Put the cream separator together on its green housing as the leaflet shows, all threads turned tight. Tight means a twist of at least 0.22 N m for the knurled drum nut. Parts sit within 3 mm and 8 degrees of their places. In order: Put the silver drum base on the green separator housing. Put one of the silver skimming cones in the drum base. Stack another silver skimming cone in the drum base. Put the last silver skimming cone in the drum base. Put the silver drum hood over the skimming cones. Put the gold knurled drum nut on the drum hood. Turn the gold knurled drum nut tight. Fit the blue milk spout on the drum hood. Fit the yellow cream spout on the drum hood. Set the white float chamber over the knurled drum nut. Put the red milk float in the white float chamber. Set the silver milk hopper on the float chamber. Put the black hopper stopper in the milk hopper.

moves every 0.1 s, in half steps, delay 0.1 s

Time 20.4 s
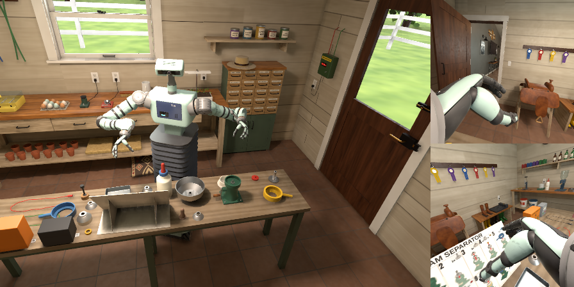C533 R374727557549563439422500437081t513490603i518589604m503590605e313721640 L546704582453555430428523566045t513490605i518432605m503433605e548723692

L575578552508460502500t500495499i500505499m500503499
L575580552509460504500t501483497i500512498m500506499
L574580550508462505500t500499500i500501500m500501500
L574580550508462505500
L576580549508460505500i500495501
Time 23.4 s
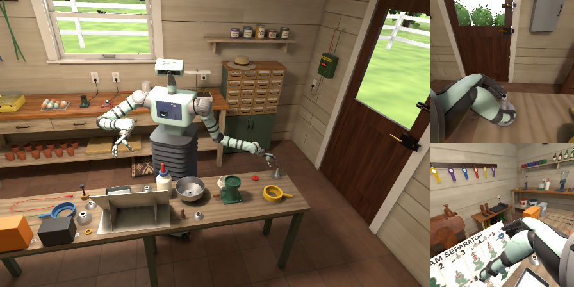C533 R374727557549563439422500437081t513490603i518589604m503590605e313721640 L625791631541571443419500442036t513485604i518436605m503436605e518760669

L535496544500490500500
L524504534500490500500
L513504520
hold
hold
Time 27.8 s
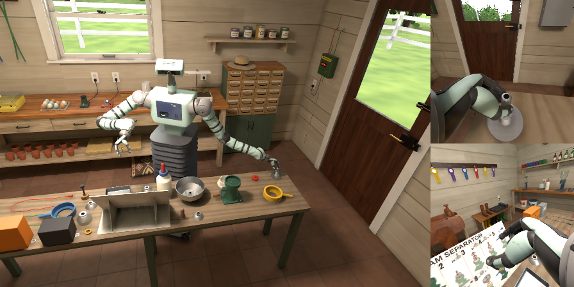C533 R374727557549563439422500437029t513509605i513566605m505537562e313721640 L636805634545571446423500436015t513474604i518447605m503446604e529755661

R504528514e512538516 L494468499m500503499
R510556527t500499500e520566532 L486444492t501490497
R513578536501498502500e528580548 L461432475500502500500t502489497e459522514
R517592541 L435434461500504500500m500503499
R518598543501500502500 L423442449499504498500
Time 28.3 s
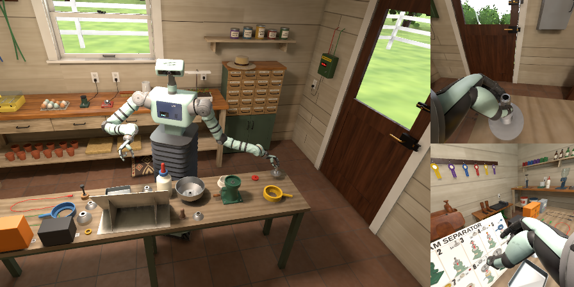C533 R377741563549564440423500436030t513510605i513568605m505537562e317734647 L630794630545571446423500436014t512474604i517448605m503446604e524758663

R518600543503498501500e526558564 L418450445500504500500i500508498
R518600540503498501500e526552564 L417456443500506500500
R519600542e520536554 L416460442
R519598542501498502500e523536556 L416462442498504501500
R517596541e533538560 L414462443498504501500
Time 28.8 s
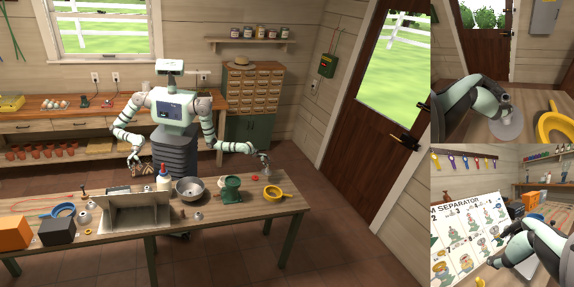C533 R383769575549565442423500436030t513510605i513568605m505537562e324748663 L607782615543571444421500439014t512474604i518448605m503447604e506765658

R516592537503500501500e528528548 L413462441500504500500e440506472
R514586534e529524543 L415460440500506500500e453502489
R511576529501498502500e531524542 L415462440e469502508
R510564524 L414462443498504501500e480502513
R508552516e524516523 L414462443498504501500e486502511
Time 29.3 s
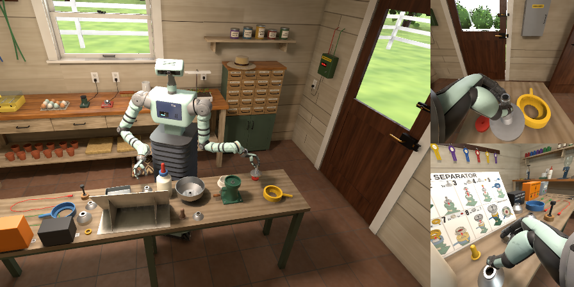C533 R387794584549567443424500435030t513510605i513568605m505537562e333756676 L584772599541571443419500442014t512474604i518448605m503447604e492767653

R505542511502500499500e527514523 L413464441500506500500e492500505
R502522506e517510515 L415464440500506500500e497500499
L416464442e505500492
R498498501 L418468445498504501500e509500487
L422474447498506501500e508500483
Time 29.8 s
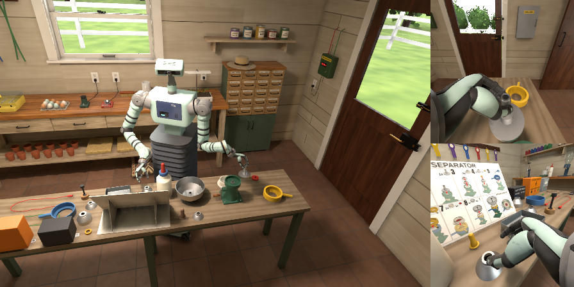C533 R388801586549567444424500434030t513510605i513568605m505537562e337759681 L560763584539571441417500445014t512474604i518448605m503447604e490767654

L430480452500506500500e502500477
L438486458e501498478
L451498467500504500500e496498486
L465508477e491500494
L482506490
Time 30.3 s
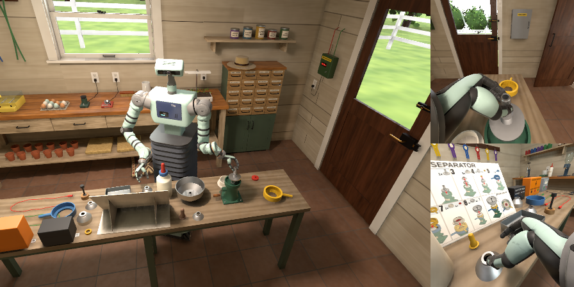C533 R388801586549567444424500435030t513510605i513568605m505537562e337759681 L544761573537571440415501448014t512474604i518448605m503447604e490767649

L493500497
L500498500498502501500
hold
hold
L499496503
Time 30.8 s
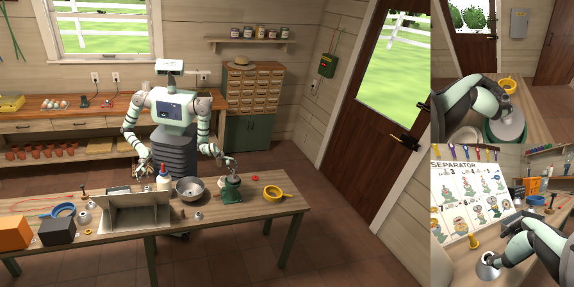C533 R388801586549567444424500435030t513510605i513568605m505537562e337759681 L542762571536571439414500449014t513474604i518448605m503447604e489767649

hold
R500498500
hold
R500498500
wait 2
R508512495 L504500502503500505500
R517526489 L506506501505500508500
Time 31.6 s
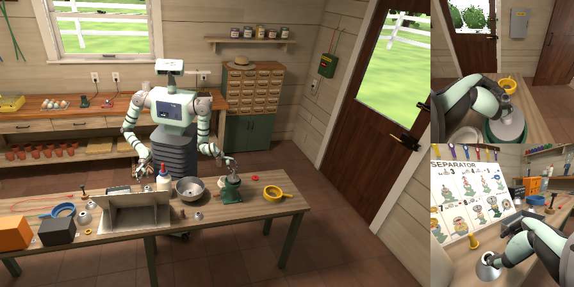C533 R389802585549567444424500435030t513510605i513568605m505537562e338759681 L542762572536571440414500449014t513474604i518448605m503447604e489767649

R518530487 L504508502504500507500t503489497i499509497m501504499
R516530488 L504510502505500504500
R511528491499500503500 L501512502
R508524495e526510500 L499510503
R505520497e524508504
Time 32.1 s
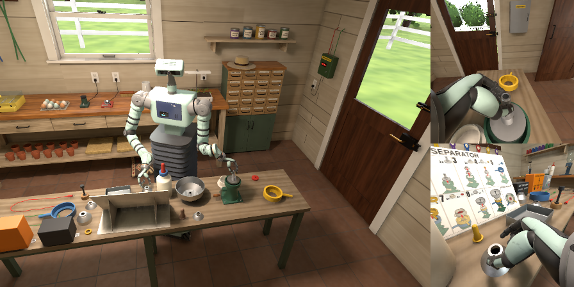C533 R393811581548567444425499434030t513510605i513568605m505537562e344762677 L543765572533575442414498449014t514474604i517448605m504448604e489767648

R503516498 L498504501
R503508498 Lt499488496
hold
hold
R500498500 L500502500
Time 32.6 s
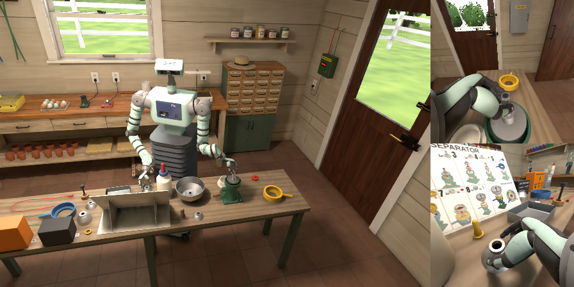C533 R394814581548567444424499434030t513510605i513568605m505537562e348763677 L543766572533575442414498449013t515474604i517448605m504448604e489767648

L500502500500502500500
L503502501500516500500
L504502500500530500500e541500543
L506502501498534501500t498489497i500509497e560496554
L504502502499534503500e567492554
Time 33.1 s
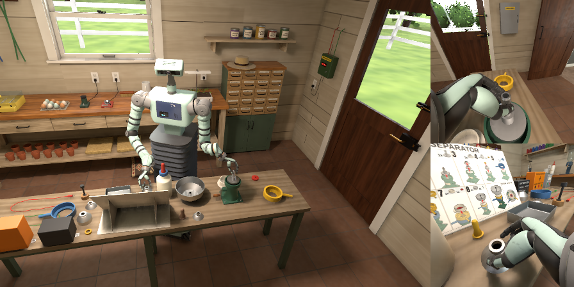C533 R393814581548567444424499434030t513510605i513568605m505537562e348763677 L543766572524575438408498462014t514474604i517448605m504448604e493767653

L501496502500522500500
L499496503500508500500
L498496501
hold
L500496500500504500500
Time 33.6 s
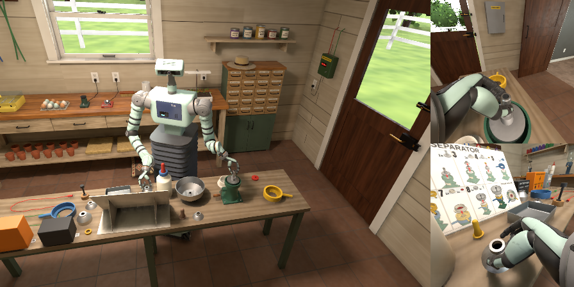C533 R394814581548567444424499435030t513510605i513568605m505537562e348763677 L543766572516575435404498474014t513474604i518449605m504448604e502766660

L503496501500518500500e545488531
L504496502500534500500
L505496504500542500500
L505496504500544500500e577462558
L503496501498544501500
